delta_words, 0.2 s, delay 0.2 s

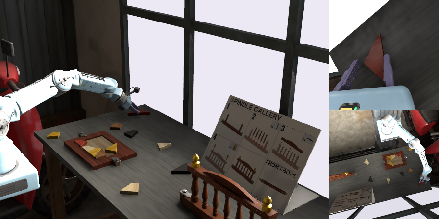R -144 820 2076, 71 70 9, 12 0 -99, 57. Base. Camera 842, 0 36 93, 100 1 0

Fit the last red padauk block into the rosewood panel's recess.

R down 2 away 1 B500500500
